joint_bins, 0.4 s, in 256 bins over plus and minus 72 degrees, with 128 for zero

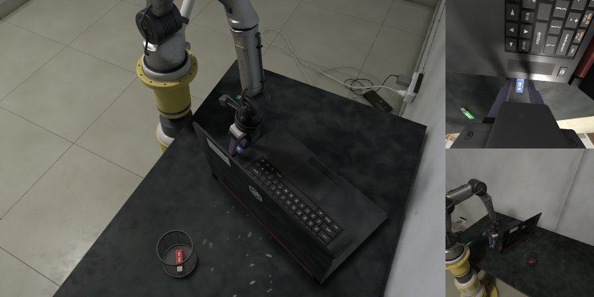R joints 14 14 57 97 3 24 4, 264 -60 21, -19 7 -98, -35 -94 0, 36. Camera 532 -625 886, -29 51 -81, 88 48 -1

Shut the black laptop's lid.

128 123 127 132 128 130 128 114
